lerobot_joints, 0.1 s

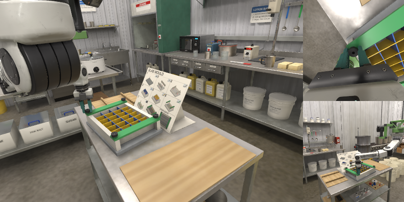R joints -112 75 92 63 -78 -82 157, 468 570 107, 0 0 -100, 94 -33 0, 29. Torso joints 528. Base. Camera 331 -412 526, 46 79 -39, 85 -53 -7
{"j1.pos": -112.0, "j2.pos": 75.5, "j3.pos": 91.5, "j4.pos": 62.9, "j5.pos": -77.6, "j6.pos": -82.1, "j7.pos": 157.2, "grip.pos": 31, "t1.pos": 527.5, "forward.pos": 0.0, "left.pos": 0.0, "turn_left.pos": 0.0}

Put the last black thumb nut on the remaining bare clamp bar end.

{"j1.pos": -112.0, "j2.pos": 75.4, "j3.pos": 91.5, "j4.pos": 62.8, "j5.pos": -77.5, "j6.pos": -82.1, "j7.pos": 156.8, "grip.pos": 47, "t1.pos": 527.5, "forward.pos": 0.0, "left.pos": -0.1, "turn_left.pos": 0.0}
